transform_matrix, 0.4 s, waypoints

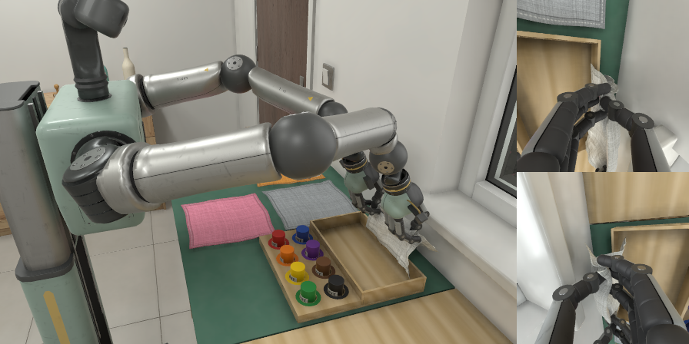R 725 -234 147, 41 0 -91, -91 0 -41, 0, tips 0 -3 142, 23 2 143, 0 14 148, -23 1 144. L 719 -66 120, 42 0 -91, 91 0 42, 0, tips 0 5 142, 23 2 143, 0 -13 148, -23 1 143. Base. Camera 175 -890 721, 23 86 -46, 96 -27 -2
right matrix: 0.001 -0.913 0.408 0.725 -1.000 -0.001 0.000 -0.234 0.001 -0.408 -0.913 0.147; gripper: 0.000; thumb: 0.000 -0.003 0.142; index: 0.023 0.002 0.143; middle: 0.000 0.014 0.148; ring: -0.023 0.001 0.144
left matrix: 0.003 0.909 0.417 0.719 1.000 -0.004 0.001 -0.066 0.003 0.417 -0.909 0.120; gripper: 0.000; thumb: 0.000 0.005 0.142; index: 0.023 0.002 0.143; middle: 0.000 -0.013 0.148; ring: -0.023 0.001 0.143
base: 0.000 0.000 0.000

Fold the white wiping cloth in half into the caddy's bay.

right matrix: 0.001 -0.913 0.408 0.726 -1.000 -0.001 -0.001 -0.234 0.001 -0.408 -0.913 0.148; thumb: 0.000 0.005 0.138; index: 0.023 0.001 0.143; middle: 0.000 0.000 0.143
left matrix: 0.002 0.909 0.417 0.720 1.000 -0.003 0.001 -0.066 0.002 0.417 -0.909 0.121; thumb: 0.000 -0.005 0.138; middle: 0.000 0.002 0.143; ring: -0.023 0.002 0.143
